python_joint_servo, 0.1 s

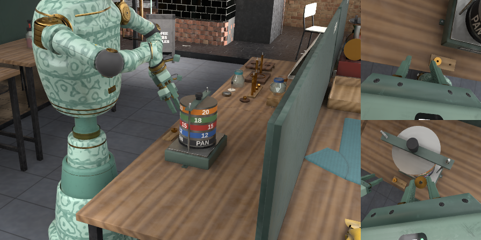R joints 84 20 -96 115 75 -83 -92, 421 35 289, 39 32 -86, 61 -79 -1, 29. L joints 13 70 -64 126 23 -65 -85, 315 312 102, 49 0 -87, -1 -100 0, 49. Torso joints 430. Base. Camera 1080 -1500 888, -35 85 -39, 92 39 2
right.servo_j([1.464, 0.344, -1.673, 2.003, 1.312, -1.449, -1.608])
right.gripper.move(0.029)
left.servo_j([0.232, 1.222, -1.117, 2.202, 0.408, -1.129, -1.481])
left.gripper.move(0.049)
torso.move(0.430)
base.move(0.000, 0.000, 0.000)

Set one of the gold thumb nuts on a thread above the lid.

right.servo_j([1.518, 0.415, -1.640, 1.965, 1.390, -1.445, -1.642])
right.gripper.move(0.000)
